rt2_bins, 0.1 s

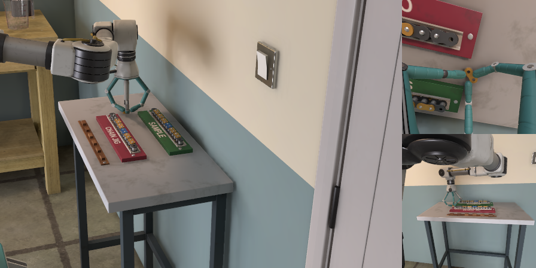R 580 -54 -9, 0 -1 -100, 34 94 0, 16, tips 0 -14 167, 13 7 168, -13 6 168. Base. Camera 13 -1834 756, 39 83 -40, 91 -41 3

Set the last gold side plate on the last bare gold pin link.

0 126 126 135 128 128 140 253 128 128 128 128 128 128 128 128 128 128 128 128
